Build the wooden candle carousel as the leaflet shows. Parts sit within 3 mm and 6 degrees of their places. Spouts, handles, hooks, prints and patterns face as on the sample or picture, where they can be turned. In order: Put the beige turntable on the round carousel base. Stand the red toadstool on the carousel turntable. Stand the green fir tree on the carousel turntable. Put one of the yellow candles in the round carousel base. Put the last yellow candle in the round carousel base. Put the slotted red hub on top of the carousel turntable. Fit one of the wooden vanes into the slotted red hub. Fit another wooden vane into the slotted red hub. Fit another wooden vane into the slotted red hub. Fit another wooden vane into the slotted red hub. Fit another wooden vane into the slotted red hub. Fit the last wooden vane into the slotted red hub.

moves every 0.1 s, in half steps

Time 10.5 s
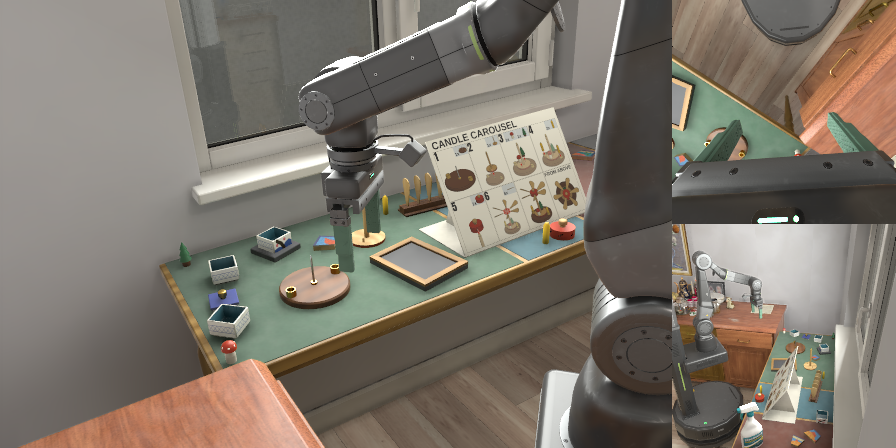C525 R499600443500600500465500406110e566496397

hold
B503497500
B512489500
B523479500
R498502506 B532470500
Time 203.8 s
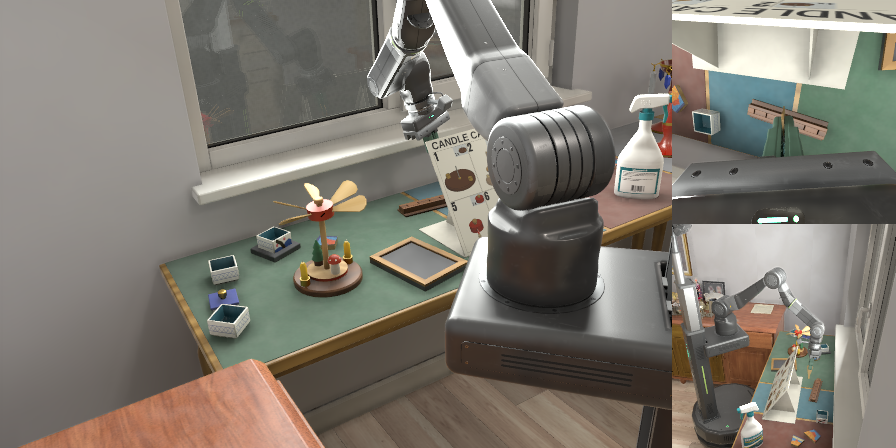C525 R547622588528596503428523434002e535505516

R447472438502468478500
R445472440502470478500
R447472438503470480500
R448472437503470480500
R449472435506470479500
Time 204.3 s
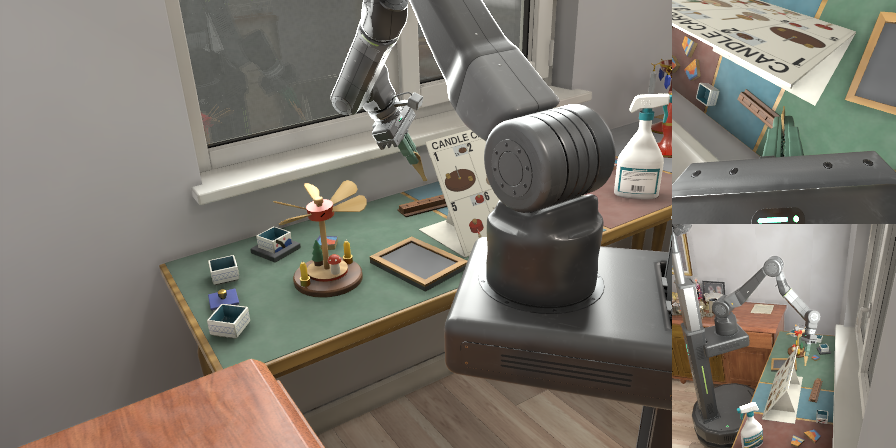C525 R532614571544588517457537418002e522495502

R451472432508470481500
R456470430509468482500
R458470430511468483500
R462470428512470484500
R466470426512470484500
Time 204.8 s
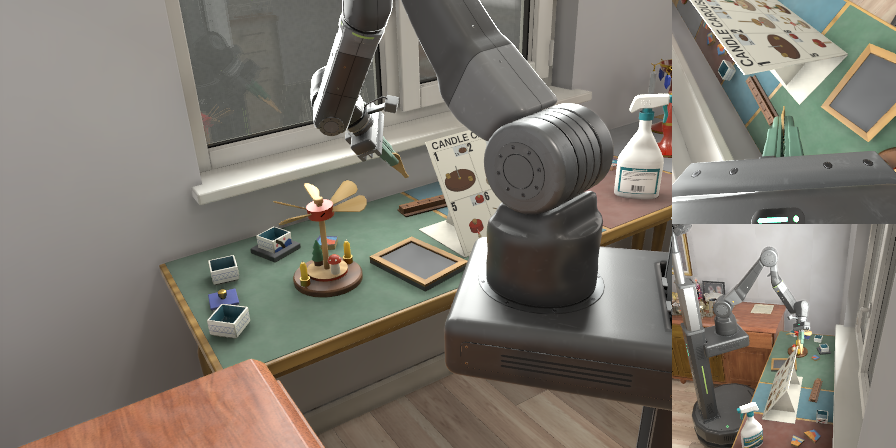C525 R520607553551577539490550414002e514485486

R468470424514468485500
R470470424517468488500
R472472422517470488500
R472472422517470488500
R470470424517470488500
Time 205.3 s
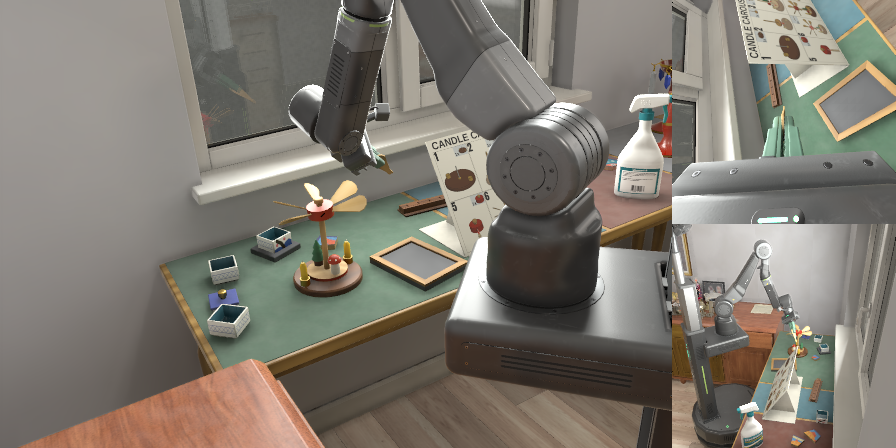C525 R512600534545564562519561423002e509479470

R472470422517470488500
R472470422517470488500
R469474423519470489500
R468480427519470489500
R469492433519468489500
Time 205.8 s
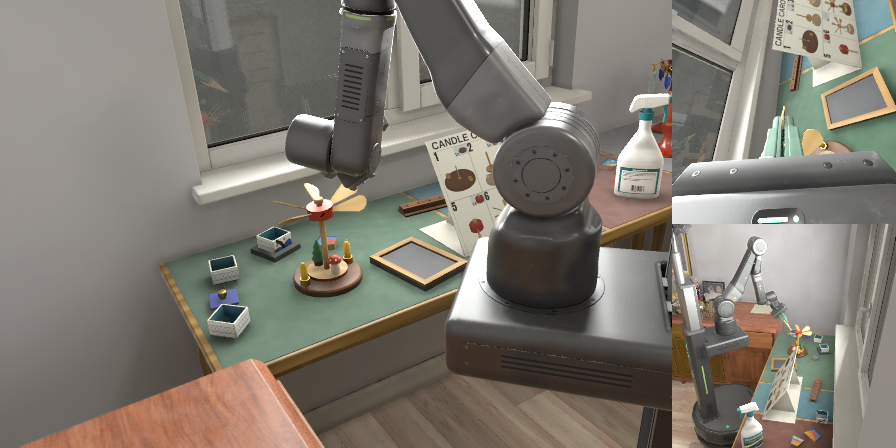C525 R502592511528545585548569447002e503477454

R469508435519468492500
R469524443521470493500
R468540450521470496500
R469554455521468499500
R471564460521468499500
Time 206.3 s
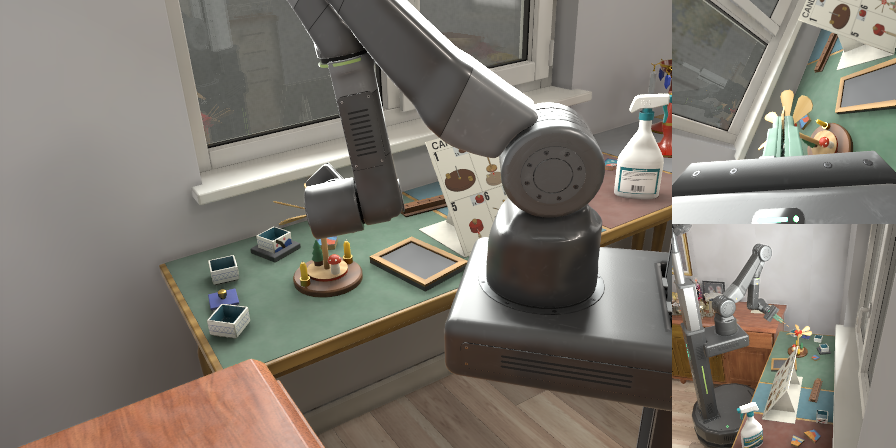C525 R493600496503526596564574478002e479495445

R470566467518470499500
R473560476516474499500
R481544498510482500500
R487526520506492502500
R494510524
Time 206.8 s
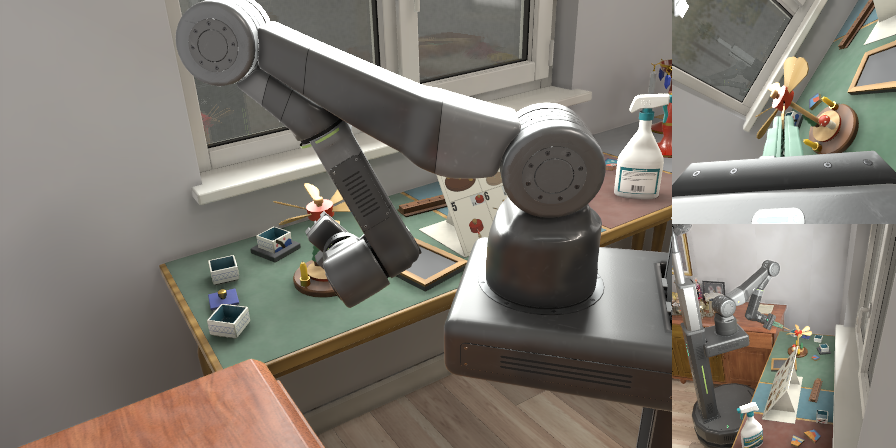C525 R486613492484514598566575500002e463522447

R499502512500498500500
R500498503
hold
hold
hold
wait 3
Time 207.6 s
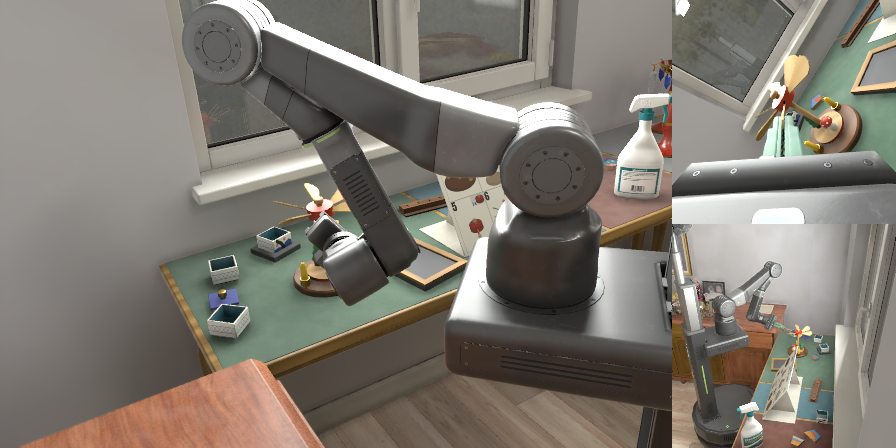C525 R486614494483514598566575501002e463523451

R503500502
hold
hold
hold
R500500510
R498502519
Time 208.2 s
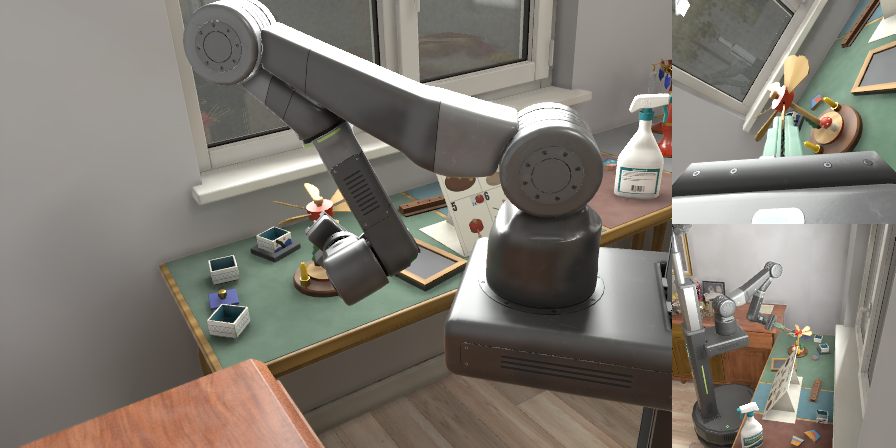C525 R486614495483514598566575501002e464523453

R497502523
R498502519
R499500514
R498500509
R499500507
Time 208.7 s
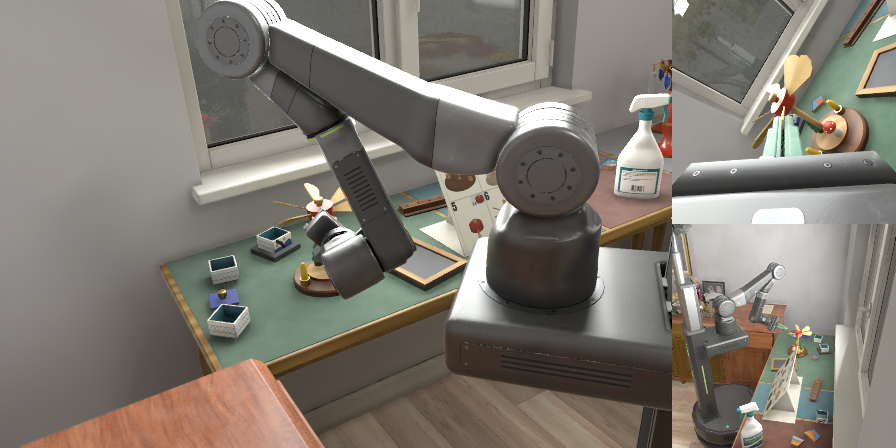C525 R485615500483514598566575501002e466523461

R501500506
R501500506
R499500504
hold
hold
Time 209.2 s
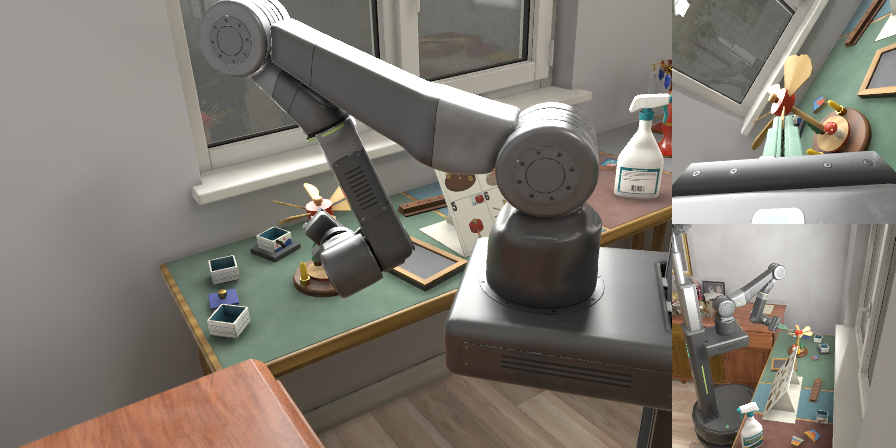C525 R484615501483513598566575501002e467523463

hold
R500498500499504502500
R497498498498508503500
R495498496498510503500
R496498499499508502500
R497498500499504502500
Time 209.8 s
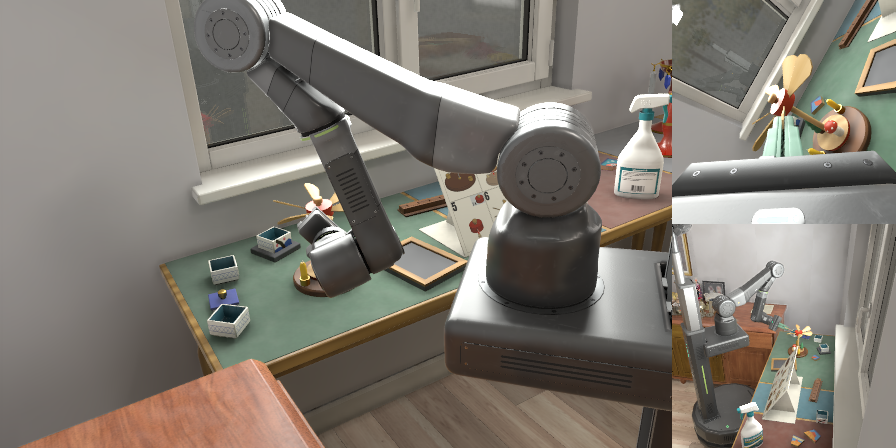C525 R483615501489514598565576496002e466520458

R500498500499502502500
hold
hold
R501500498500500500511
hold
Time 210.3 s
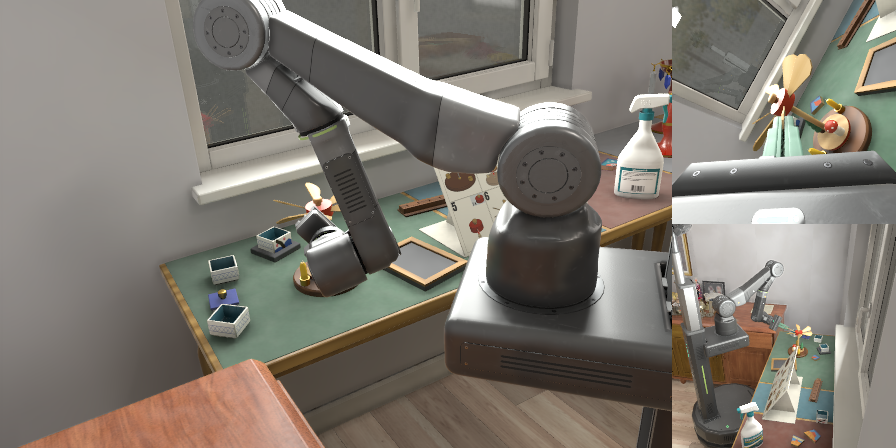C525 R483615501490515598564577495002e466519457

R503498500
hold
hold
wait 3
R501500498500500500506
hold
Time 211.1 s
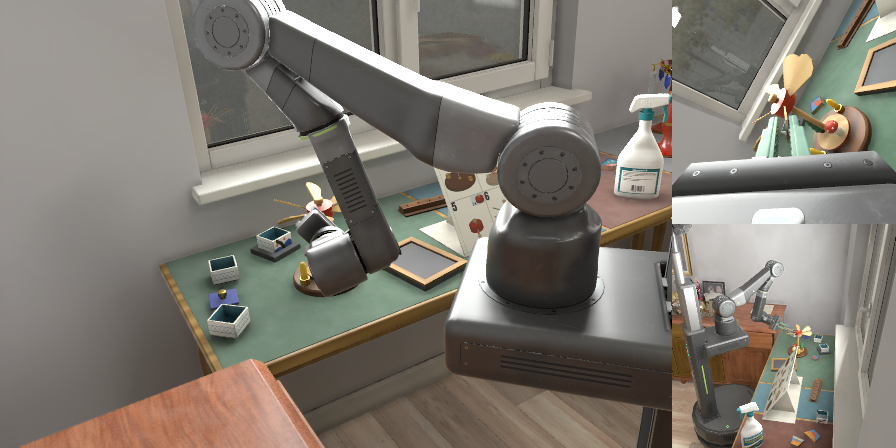C525 R483615501490515598564576495013e466519457

hold
hold
hold
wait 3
R511490489
R518482476500502500540
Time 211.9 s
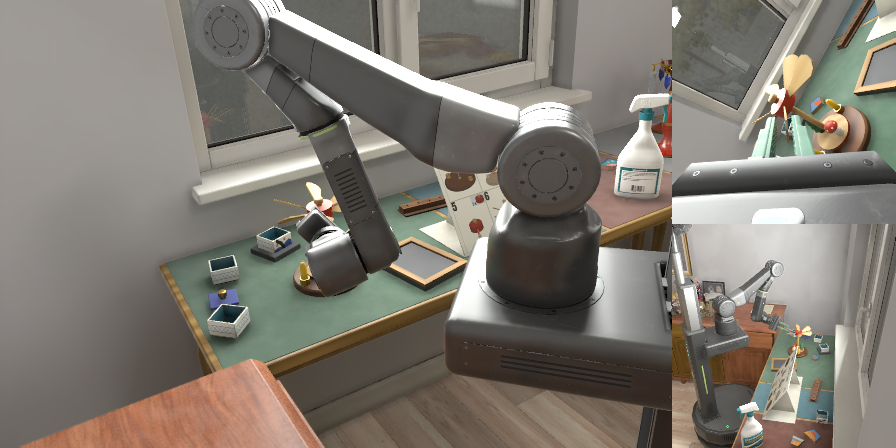C525 R484614500490515598564576495019e466519456

R525478468496506499540
R528478471491514495540
R521484486486522492540
R512492501482528491540
R505496509479530491534
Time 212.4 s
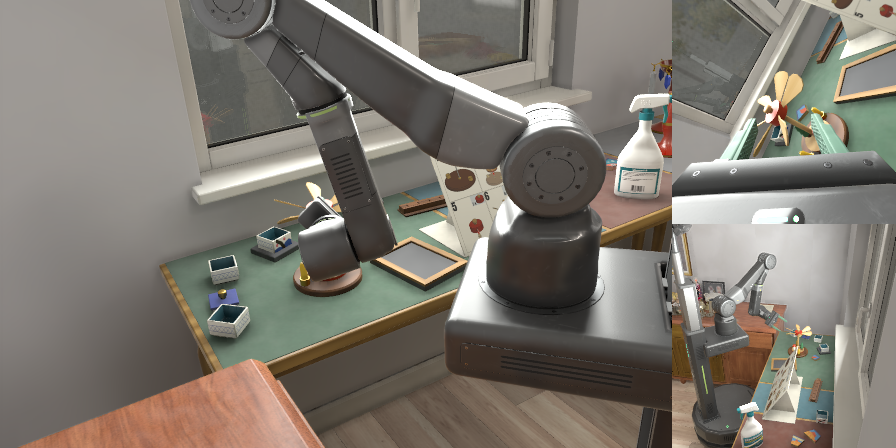C525 R489610495506525597566572478077e471506444

R505496509476532492500
R505496506476532492500
R506496505479530491500
R506496505480530490500
R506496505479530491500
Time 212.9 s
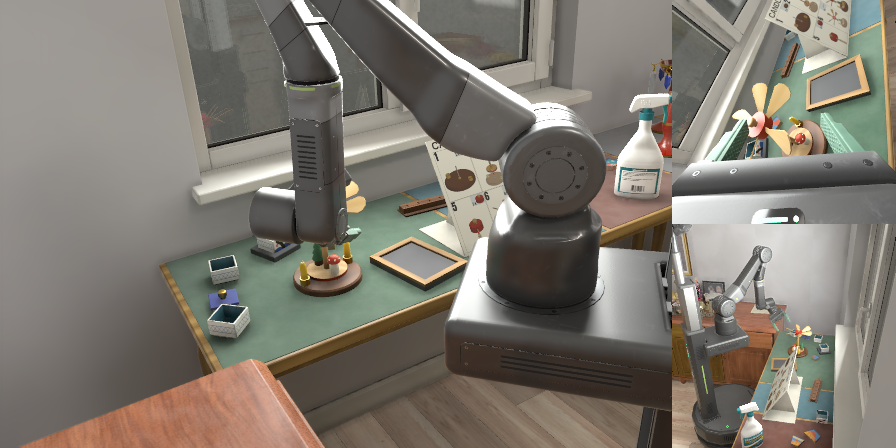C525 R490609497535542583560558445092e479495442

R506496505478530493500
R504494505476530494500
R501494506474526500500
R501494506472522506500
R499496507472518514500
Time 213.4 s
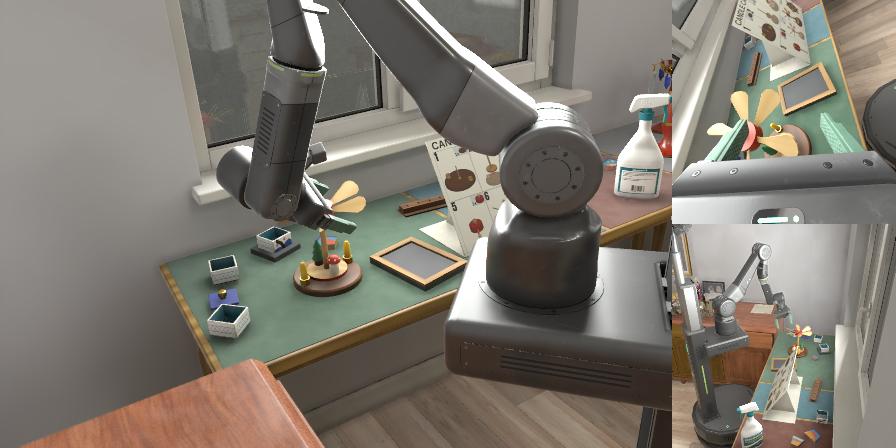C525 R490608499555559559544540420092e486488447

R497498508474514520500
R495498506475510526500
R492496507477506530500
R491496505478502531500
R491496505478500531500
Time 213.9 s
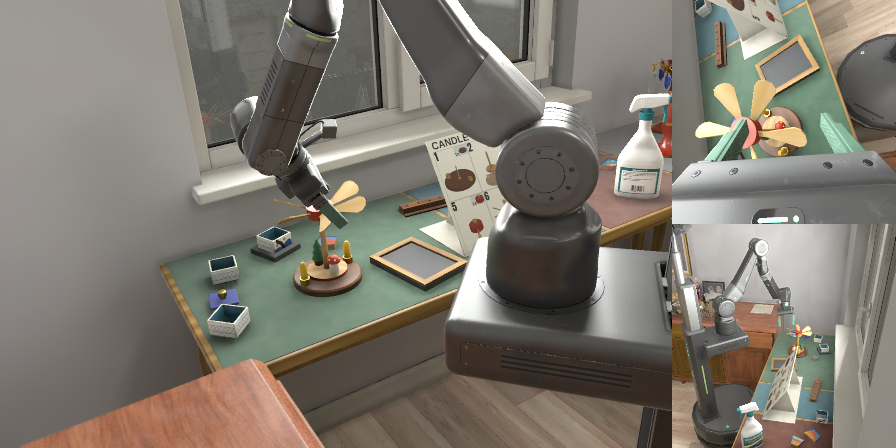C525 R488607501541583538529528408092e499479452

R491496505478502531500
R491496505480502532500
R491496505480502532500
R491494505480500532500
R489494504480500530500
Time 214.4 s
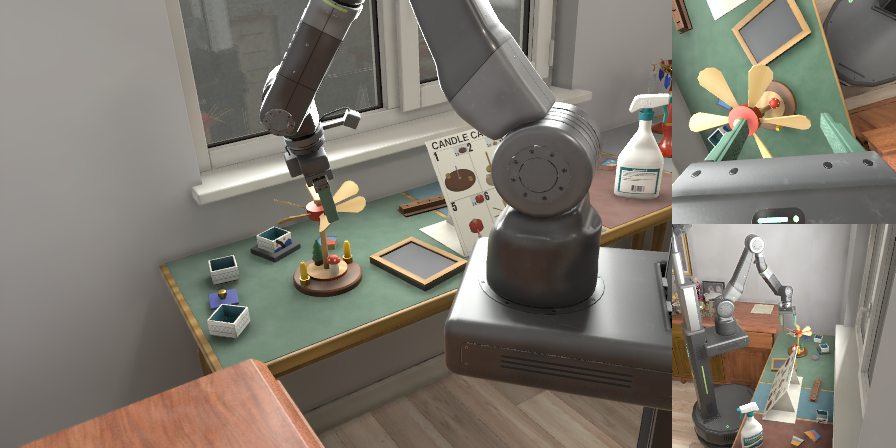C525 R485607503514597520521517404092e511472456

R493496502482502527500
R495510504488502519500
R498522503494500511500
R497520500496500505500
R500510500
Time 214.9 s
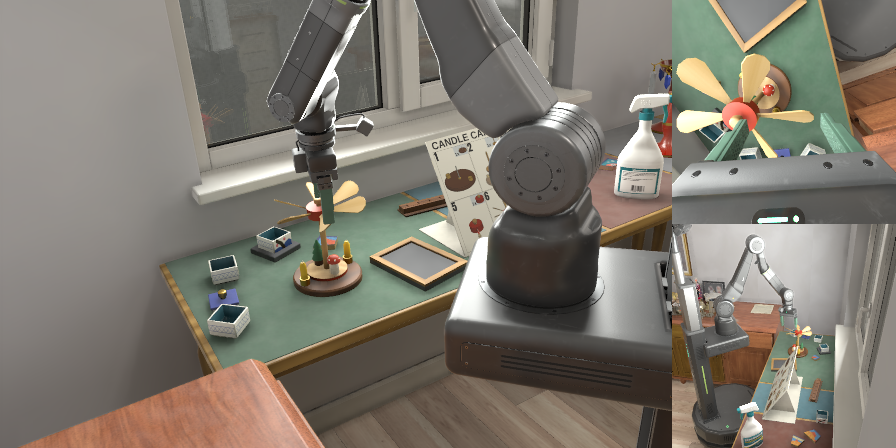C525 R483610504499600510518510402092e513473460

hold
hold
hold
R500514500
R499528502
R499532502
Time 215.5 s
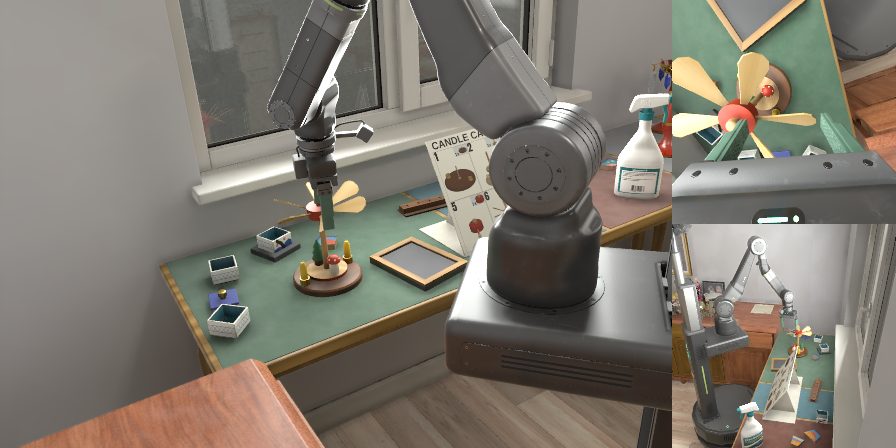C525 R483613504499600510518510402092e510475462

R502526501502500501500
R503518500
R501510498
R501510498498500499492
hold
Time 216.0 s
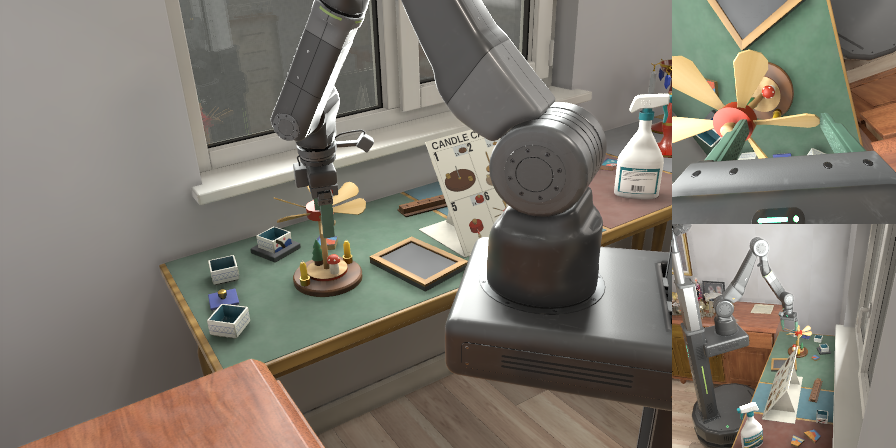C525 R482617505498599512518512402092e508477463

hold
hold
hold
hold
R501508498497500500491
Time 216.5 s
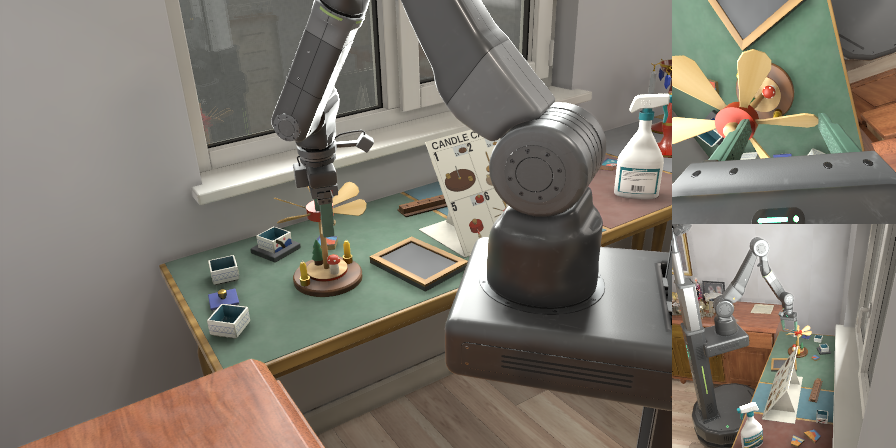C525 R482617505498599512518512402080e508477463

R502510501
R502510501501502498490
R502512501506502499500
R500512503504502501500
hold
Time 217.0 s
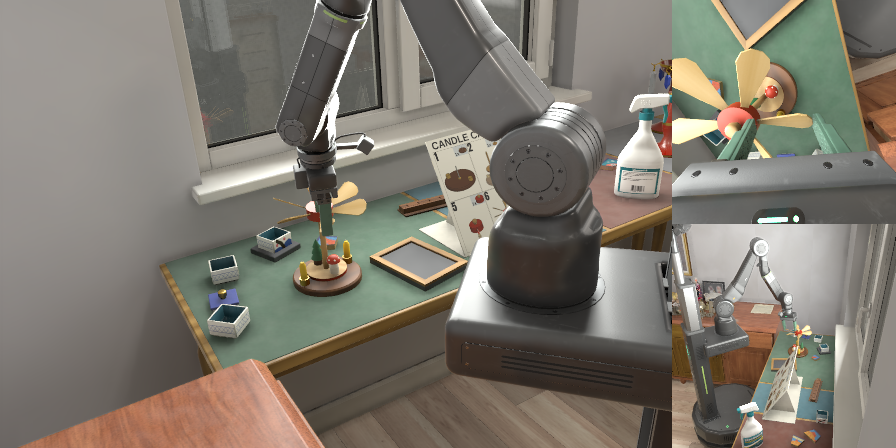C525 R482617506498599516516516403072e507477463

hold
R502510501500500500500
hold
hold
R501502498500500500506
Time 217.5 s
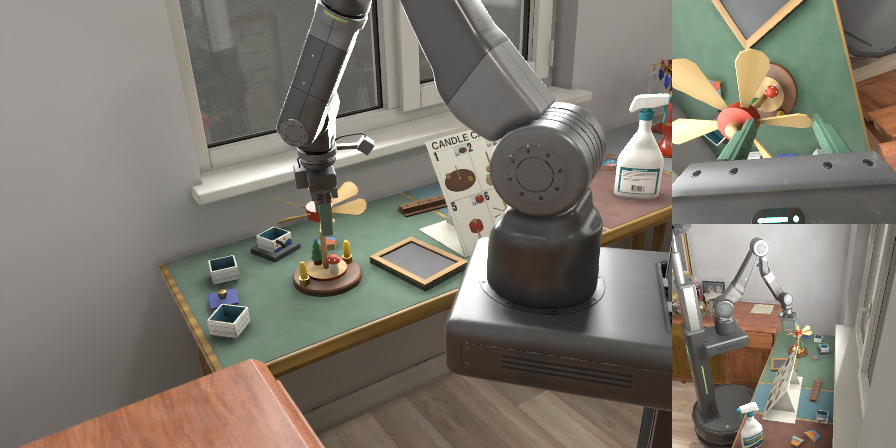C525 R482617506497599516516516403072e507477463

R502494497
R502482494
R502466491
R502446494498502499500
R502434504496504499460
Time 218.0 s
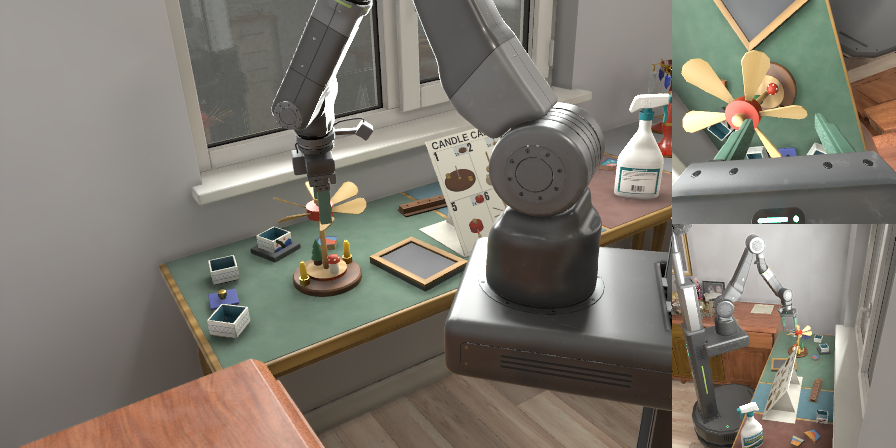C525 R482608505498599515515515402078e513473459

R497440533488510499460
R492458562481514498460
R488494574481514498500
R489526567486512499500
R493538542491508498470
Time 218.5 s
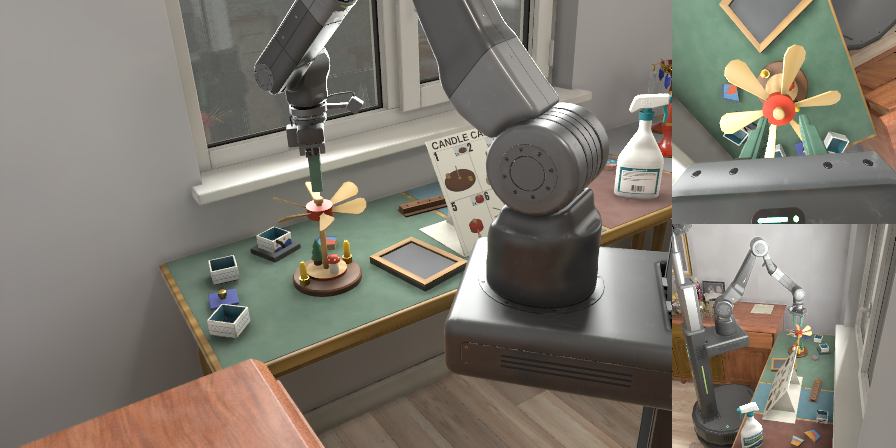C525 R480604519500600502505502400038e514475468

R499534517
R500520503500502500500
R501508498
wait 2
R501500498
hold
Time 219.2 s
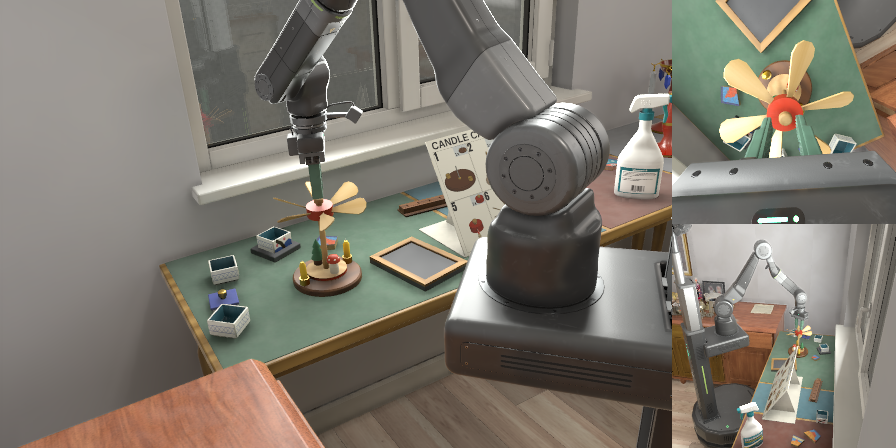C525 R480609522501600500503500400030e511479472

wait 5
R501498496
hold
hold
hold
R502510497
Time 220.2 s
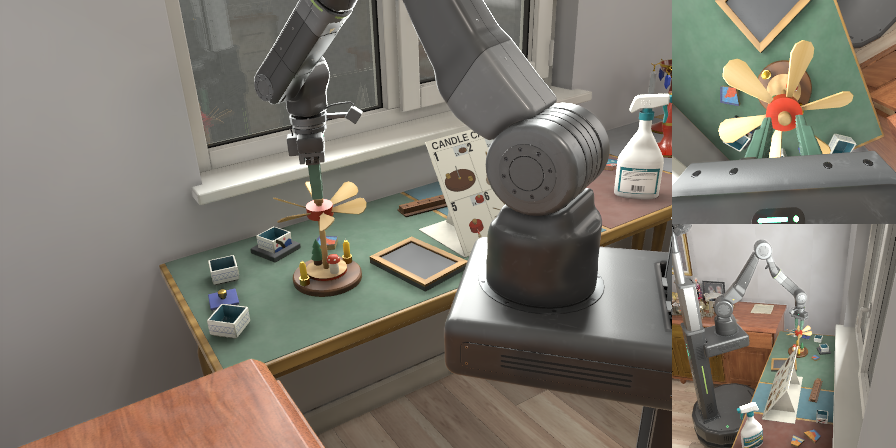C525 R480609522501600500503500400030e511479472

R502520497499500502500
R502524497
R501520498
R501516498
R501512498
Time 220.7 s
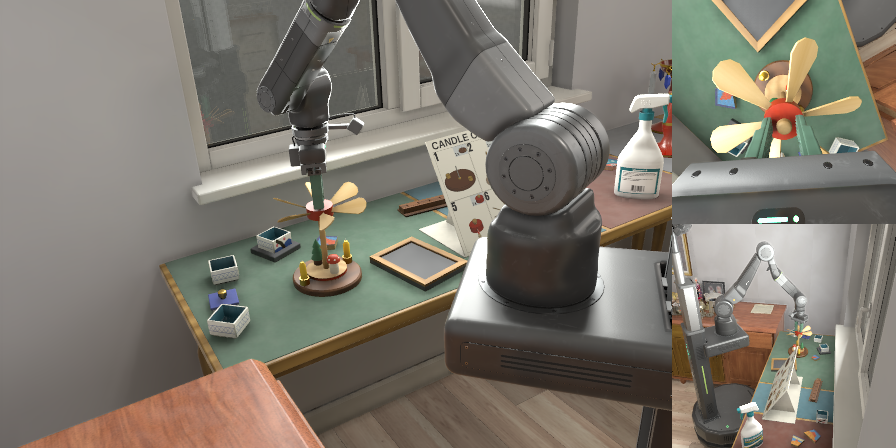C525 R480615522500600499503499400030e509482475

R501510498
hold
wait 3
R502500497
R502488497498500499540
R502466497
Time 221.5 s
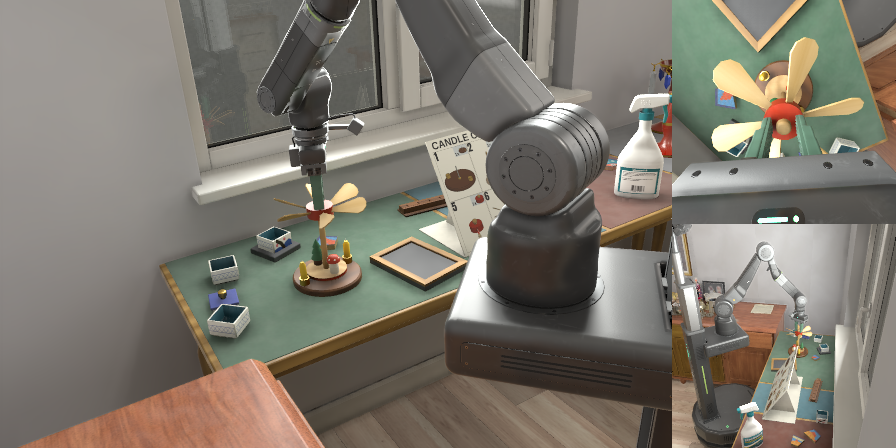C525 R480615522500600499503499400030e509481474

R501446498
R501430498
R501422498
R501434498
R501454498
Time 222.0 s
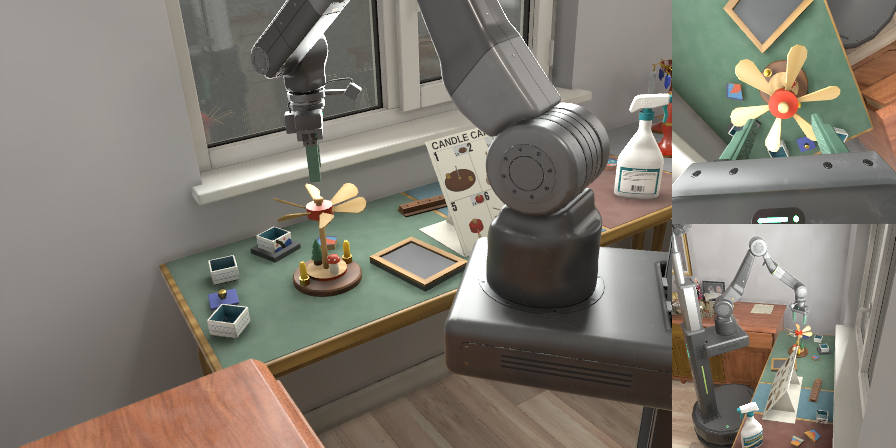C525 R480597522500600499503499400070e517473467

R500474497
R500488497
hold
R501498498
hold
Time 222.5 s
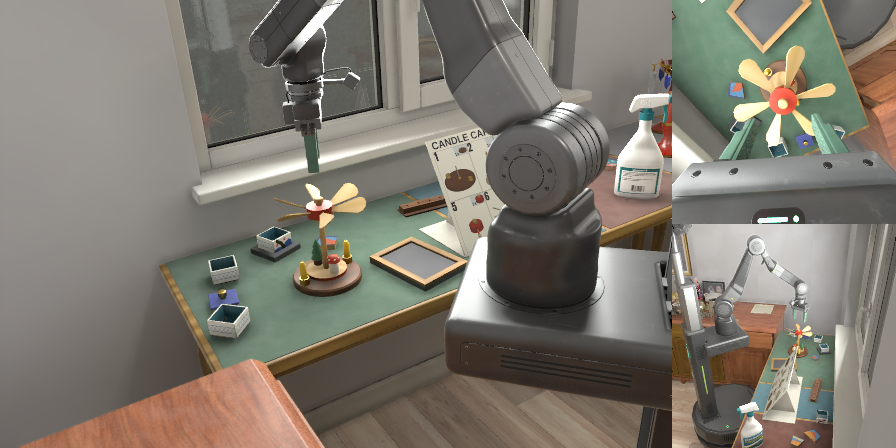C525 R480594522500600499503499400070e518472466

hold
hold
hold
hold
hold
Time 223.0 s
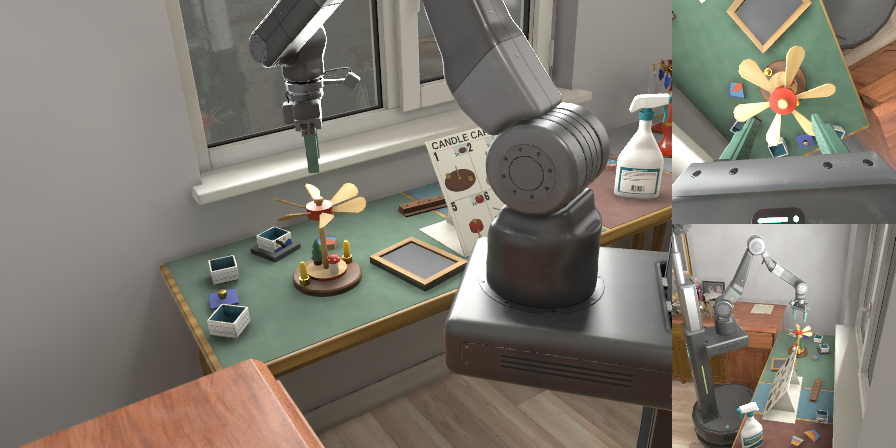C525 R480594522500600499503499400070e518472466

done
